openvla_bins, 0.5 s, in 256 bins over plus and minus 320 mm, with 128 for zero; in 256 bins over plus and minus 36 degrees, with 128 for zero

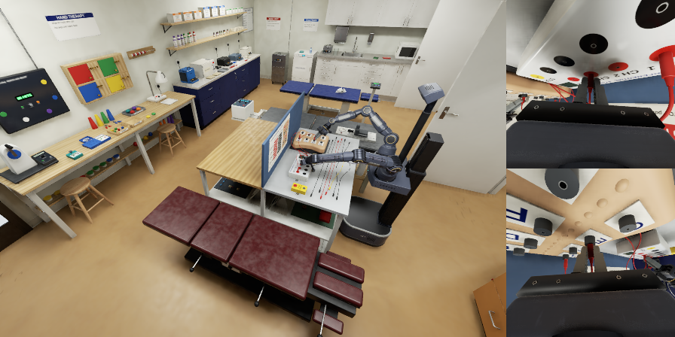R 642 -316 2155, -66 70 28, 33 61 -72, 11. L 442 -50 1890, -23 12 97, -94 23 -25, 11. Base. Camera 1270, -2 -76 -64

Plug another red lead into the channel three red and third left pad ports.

128 126 126 128 128 128 0 128 126 126 128 128 128 1 128 128 128
